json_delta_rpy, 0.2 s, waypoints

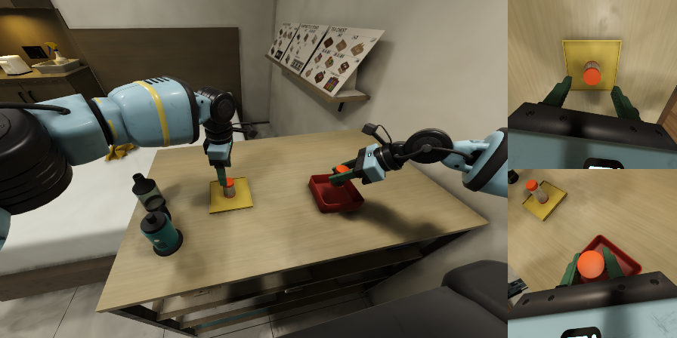R 502 -343 108, 46 50 -74, 73 -69 -1, 38. L 582 -15 109, 0 0 -100, -97 25 0, 74. Base. Camera 191 -18 467, 72 -16 -67, -22 -98 0

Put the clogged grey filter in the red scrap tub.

{"right": {"position": {"x": 3.9, "y": -8.4, "z": -37.8}, "grip": 0.22}, "left": {"position": {"x": 1.1, "y": -1.8, "z": -41.0}, "grip": 0.52}, "base": {"forward": -0.2, "left": 0.0, "turn_left": 0.0}}
